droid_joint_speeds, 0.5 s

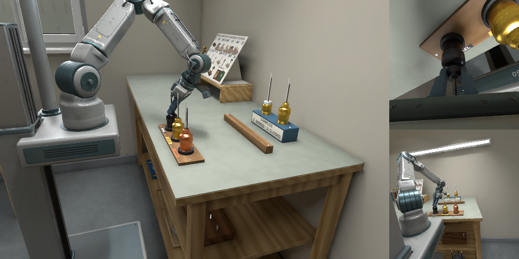R joints -39 41 -58 121 43 77 -11, 389 18 99, -40 31 -86, -60 -80 -1, 24. Torso joints 552. Base. Camera 156 -950 432, 30 87 -39, 95 -32 2

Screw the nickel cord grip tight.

[-0.33, -0.10, 0.20, -0.09, -0.83, -0.33, -0.90, 0.64, 0.000, 0.000, 0.000, 0.000]
